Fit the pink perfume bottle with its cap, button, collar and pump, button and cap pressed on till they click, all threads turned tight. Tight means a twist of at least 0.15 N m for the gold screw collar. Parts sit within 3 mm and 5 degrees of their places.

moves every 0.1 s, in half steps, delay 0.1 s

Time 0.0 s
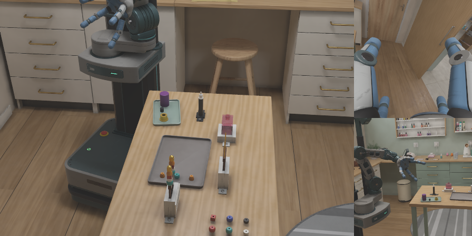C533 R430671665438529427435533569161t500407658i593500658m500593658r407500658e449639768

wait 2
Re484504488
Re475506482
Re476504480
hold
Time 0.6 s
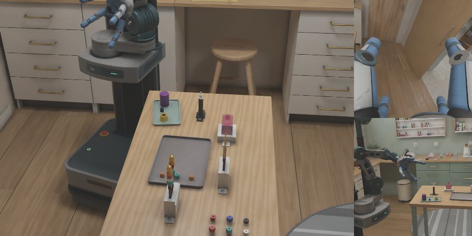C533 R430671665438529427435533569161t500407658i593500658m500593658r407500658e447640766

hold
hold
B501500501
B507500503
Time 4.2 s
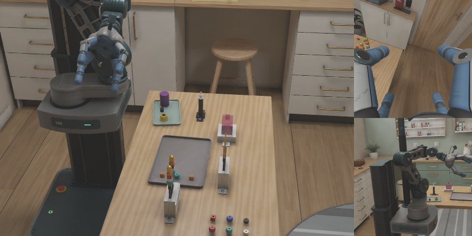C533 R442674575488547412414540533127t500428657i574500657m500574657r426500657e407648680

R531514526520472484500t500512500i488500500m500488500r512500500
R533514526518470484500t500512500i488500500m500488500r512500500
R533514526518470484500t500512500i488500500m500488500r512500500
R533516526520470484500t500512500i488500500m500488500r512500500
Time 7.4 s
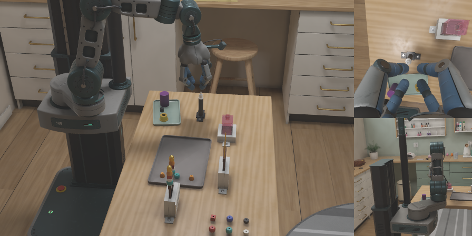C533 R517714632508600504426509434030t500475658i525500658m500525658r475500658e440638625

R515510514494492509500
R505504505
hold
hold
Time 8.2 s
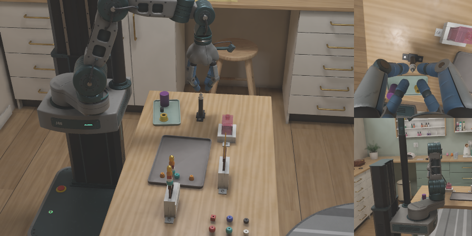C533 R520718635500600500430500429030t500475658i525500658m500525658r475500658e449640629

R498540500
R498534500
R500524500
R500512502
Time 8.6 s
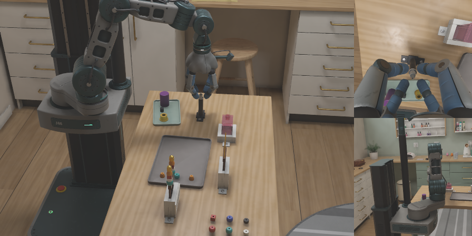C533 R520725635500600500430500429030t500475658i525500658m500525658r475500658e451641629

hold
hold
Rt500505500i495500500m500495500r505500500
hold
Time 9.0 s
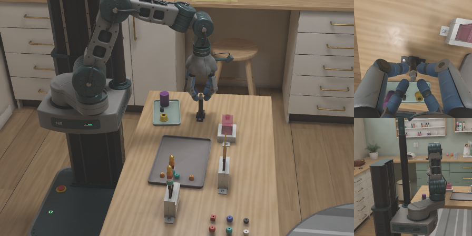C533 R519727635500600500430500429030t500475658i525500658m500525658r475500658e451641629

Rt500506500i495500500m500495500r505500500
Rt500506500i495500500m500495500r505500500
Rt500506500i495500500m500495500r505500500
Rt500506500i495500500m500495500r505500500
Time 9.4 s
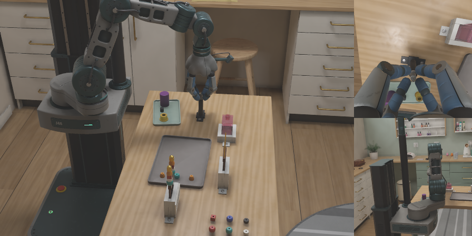C533 R520727635500600500430500429018t500482658i519500658m500519658r481500658e451641629

Rt500506500i494500500m500494500r506500500
Rt500506500i494500500m500494500r506500500
Rt500500499i499500499m500500499r503500499
Rt500505496i494500496m500492495r506500496
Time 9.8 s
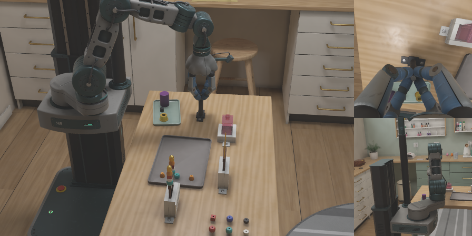C533 R520727635500600500430500429009t500488659i514500659m500515659r486500658e451641629

Rt500509494i488500493m500486492r512500493
Rt500512494i484500491m500483491r515500491
hold
hold
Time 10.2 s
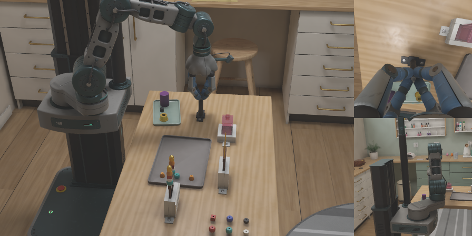C533 R520727635500600500430500429007t500489657i513500657m500514658r487500657e451641629

R500478500500494500500
R500452500500486500500
R500426500500478500500
R500414498500474500500
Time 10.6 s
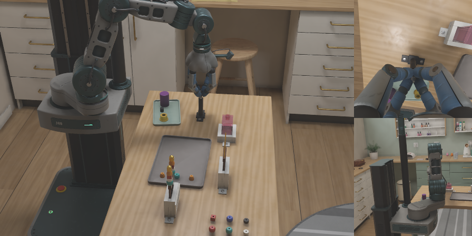C533 R520724635500600500432500427007t500489657i513500657m500514658r487500657e450640629

R507416487500472500500
R517428471500472500500
R533450448500472502500
R548472427500470502500
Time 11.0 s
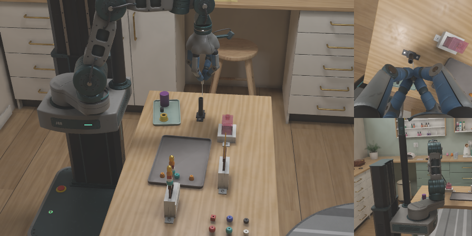C533 R521707634501600500447500415006t500489657i513500657m500514658r487500657e449639628

R555492414500468502500e562538463
R556506410500468500500e565552451
R551516411500470500500e563558457
R549518421500472500500e559554466
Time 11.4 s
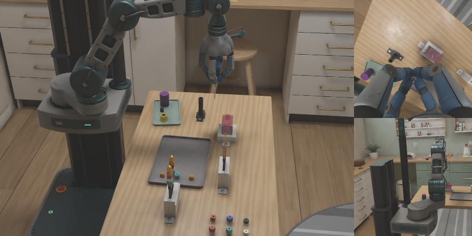C533 R532702616500600500470500405006t500489657i513500657m500514658r487500657e461647622

R539516439500478498500e547542474
R524512456500486498500
R512506476498492500500
hold
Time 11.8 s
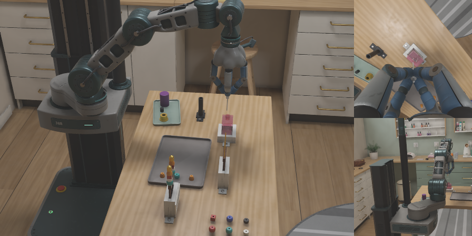C533 R540705603500600501486501401006t500489657i513500657m500514658r487500657e471656617

hold
hold
R499518504
R499536506
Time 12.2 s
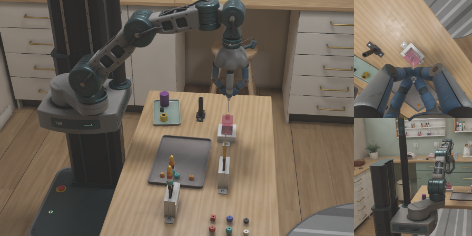C533 R540705602500600500487500401006t500489657i513500657m500514658r487500657e472656616

R497548503
R498554502
R500550502e491500502
R500540502e495498503
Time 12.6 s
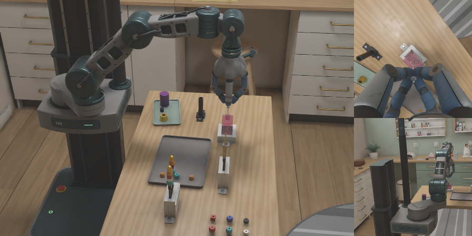C533 R540713603500600500487500401006t500489657i513500657m500514658r487500657e470657615

R500530500500500498500e496496499
R498528498e498496498
R500524500
R500520502
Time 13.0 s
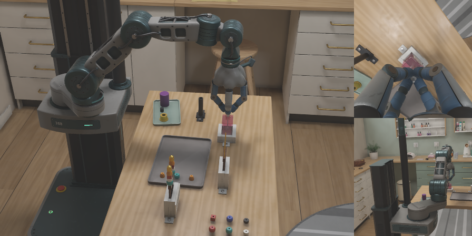C533 R540722603500600500487500401006t500489657i513500657m500514658r488500657e469656615

R500514500
hold
hold
Rt500507496i489500494m500487493r511500494
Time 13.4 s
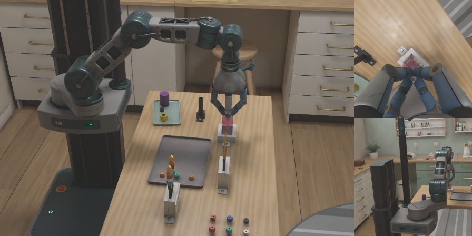C533 R540725603500600500487500401006t500489657i513500657m500514658r488500657e469657615

Rt500503499i496500498m500496498r504500498
Rt500499500i501500500m500501500r499500500
Rt500497500i503500500m500503500r497500500
Rt500495500i505500500m500505500r495500500
Rt500488500i511500500m500511500r489500500
Ri508500500
Rt500494500m500504500r495500500
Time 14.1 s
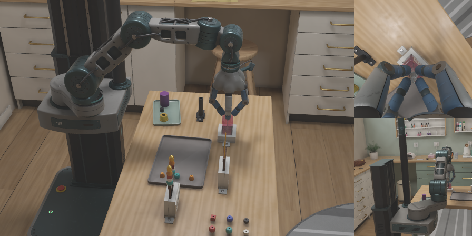C533 R540725603500600500487500401019t500482658i519500657m500520658r481500657e469657615

Rt500499500i501500500
Rm500498500
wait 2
R498482500500494500500t500494500i506500500m500506500r494500500
R498464502500488500500
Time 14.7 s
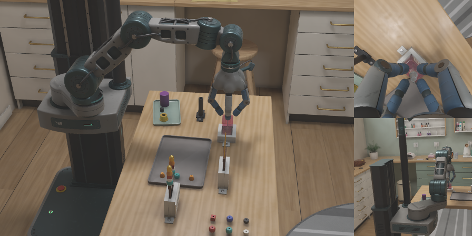C533 R540725603500600500488500401029t500476658i524500657m500524658r476500657e469657615

R491454504500482500500
R484452509500478500500r498500500
R468454515499476496500
R454460522497476487500
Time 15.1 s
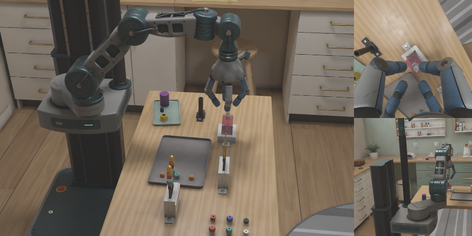C533 R538715604501600500502500400040t500470658i529500657m500530658r470500657e467654616

R441468525494474480500
R432478529495472476500
R427492532495470476500
R425502532493470476500
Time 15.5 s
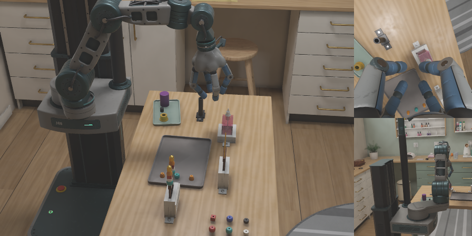C533 R526710610516599498521494402041t500470658i530500657m500530658r470500657e447644617

R427514532493472476500
R429524531494472480500
R434534530495472487500
R438540529495472495500
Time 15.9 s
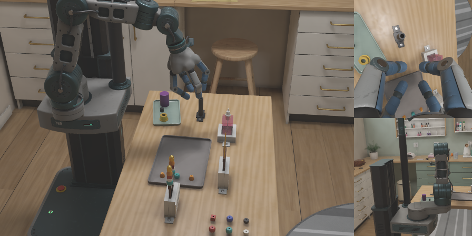C533 R511713616533594498539484409041t500470658i530500657m500530658r470500657e421637617

R440542529495470505500
R442544528494470515500
R447546527497472524500
R451544528498474528500
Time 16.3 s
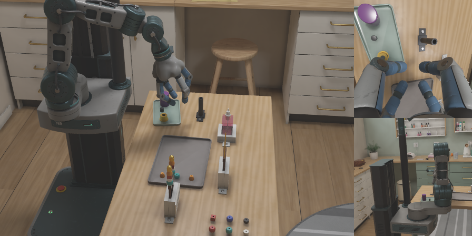C533 R498723622528596500559483421041t500470658i530500657m500530658r470500657e412636618

R455540527497476530500
R460536524495478530500
R469528520496482528500
R476520515497488522500
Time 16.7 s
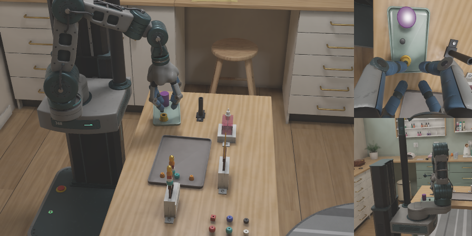C533 R488731628508600501574495433041t500470658i530500657m500530658r470500657e417637619

R488510509499494512500
hold
R498500500
hold
R500502500
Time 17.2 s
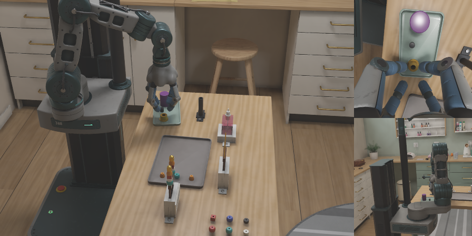C533 R486733629500600500577500436041t500470658i530500657m500530658r470500657e421637620

R502518500
R502534502
R500542502
R500542502
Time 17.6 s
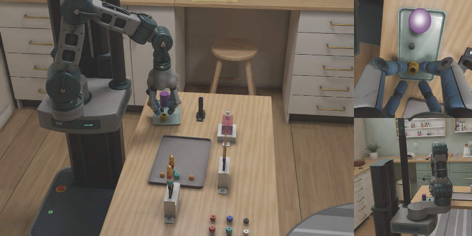C533 R486738629500600500577500436041t500470658i530500657m500530658r470500657e423638620

R498536500
R500524500
R500512500
hold
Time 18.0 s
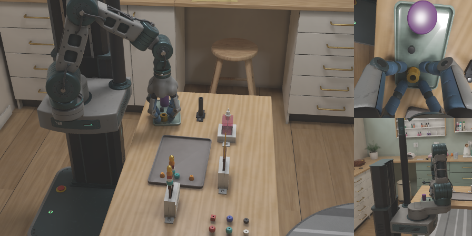C533 R486745630500600500577500436041t500470658i530500657m500530658r470500657e427639620

hold
Rt500505500i495500500m500494500r505500500
hold
Rt500505500i495500500m500494500r505500500
Rt500505500i495500500m500494500r505500500
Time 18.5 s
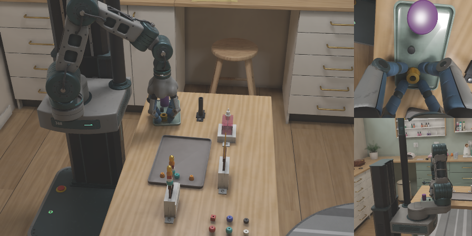C533 R486745630500600500577500436036t500473658i527500657m500527658r472500657e427639621

Rt500505500i495500500m500494500r505500500
Rt500505500i495500500m500494500r505500500
Rt500501500i495500500m500499500r505500500
Rt500502499i499500499m500497498r502500499
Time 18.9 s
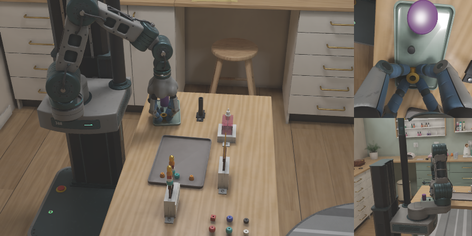C533 R486745630500600500577500436023t500479658i521500658m500521658r478500658e427639621

Rt500506498i494500497m500491496r507500497
Rt500510496i488500494m500485493r513500494
Rt500511495i485500493m500482492r516500492
Ri485500493
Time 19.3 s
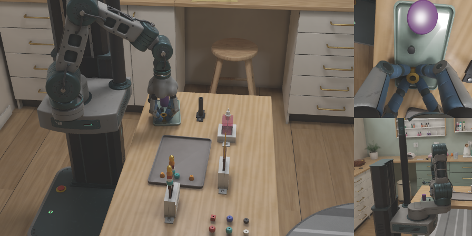C533 R486745630500600500577500436021t500480658i520500657m500520658r480500658e427639621

Ri486500493
Rt500510495
hold
R500496500500498500500
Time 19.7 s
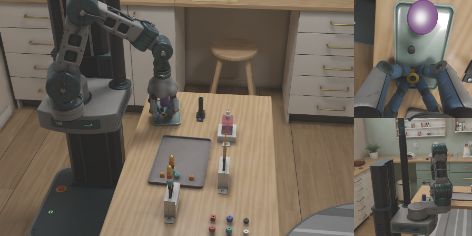C533 R486745630500600500577500436020t500480658i519500657m500519658r480500657e427639621

R500484500500494500500
R502468498500488500500
R512456494500482500500
R523448489500476500500
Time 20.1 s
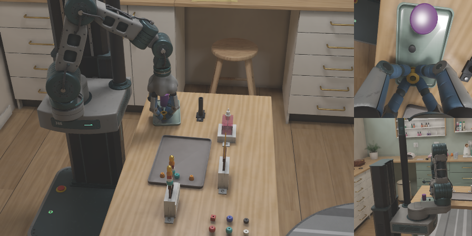C533 R486742629500600500578500438020t500480657i519500657m500519658r480500657e425639620

R535446483499474494500
R540448478499474487500
R545450473498472481500
R549454472497472477500
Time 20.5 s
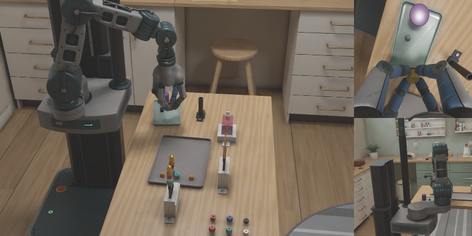C533 R492732627503600500588497453020t500480657i519500657m500519658r480500657e423638619

R553456473494472474500
R555458474492472473500
R556462472489472475500
R559464468489472477500
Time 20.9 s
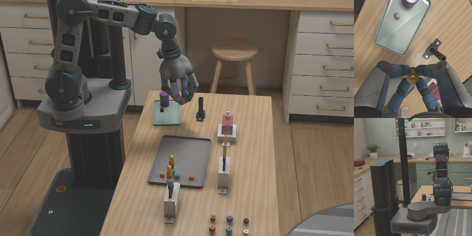C533 R504721620522597500594478475020t500480657i519500657m500519658r480500657e421637618

R559468468487474485500
R560468471487474493500
R564470472489474504500
R564472470489474514500
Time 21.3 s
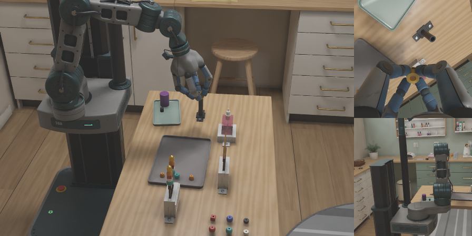C533 R517713614533594497594467496020t500480657i519500657m500519658r480500657e425638617

R567476468491474522500
R566480470494474527500
R560484471498476528500
R555488474502478529500
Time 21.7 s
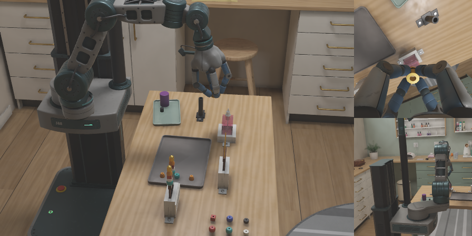C533 R531708607520598497597481517020t500480657i519500657m500519658r480500657e446644617

R544494479502482525500
R532498485501488521500
R516498493
R504498499501498504500
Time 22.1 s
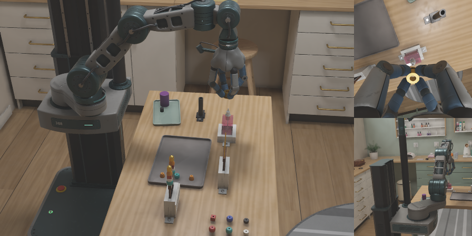C533 R540706602501600500595499530020t500480657i519500657m500519658r480500657e469654617

hold
R500500500
R500500502498502500500
hold
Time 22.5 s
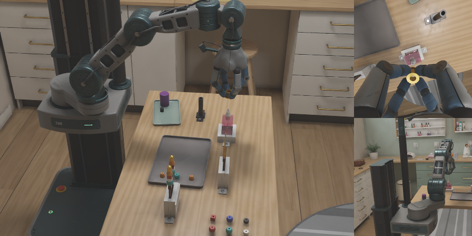C533 R540706602499600500595500531020t500480657i519500657m500519658r480500657e472655617

hold
hold
hold
R500500500
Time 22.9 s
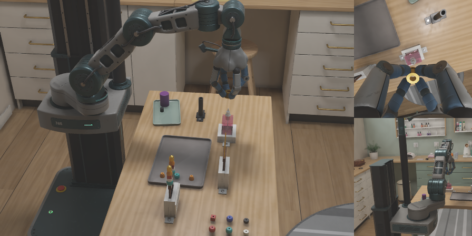C533 R540706602500600500595501531020t500480657i519500657m500519658r480500657e471655616

R500510500
R500530500
R500548500e494502499
R500560500e493498505
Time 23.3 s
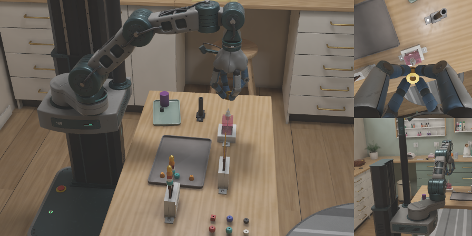C533 R540708602500600499595500531020t500480657i519500657m500519658r480500657e471656616

R500556502500500500500e495494505
R498546500
R498536500
R500526500
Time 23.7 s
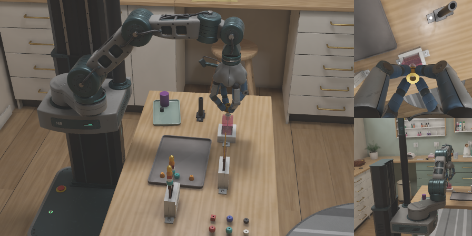C533 R540719602499600500595500531020t500480657i519500657m500519658r480500657e470655616

R498520500
R500520500
R500516502
hold
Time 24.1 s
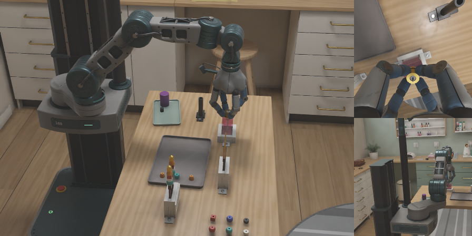C533 R540726602499600500595500530020t500480657i519500657m500519658r480500657e470656616

hold
hold
R500502500500542500500
R500502500500586500500
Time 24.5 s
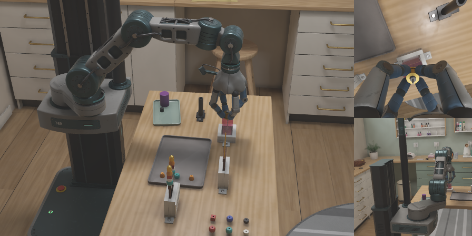C533 R540726602500600500596500527020t500480657i519500657m500519658r480500657e470656616

R500502502500604500500
R500502502500606500500
R502502502500606500500
R502502502500606500500
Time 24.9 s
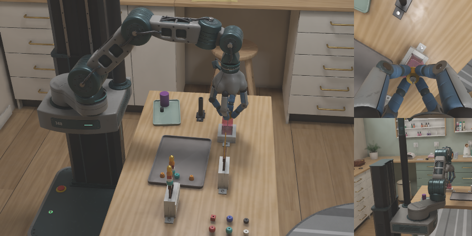C533 R540726602500600500589500455020t500480657i519500657m500519658r480500657e470655616

R500504502502606500500
R500502502502606500500
R500502502500606500500
R502502502500606500500
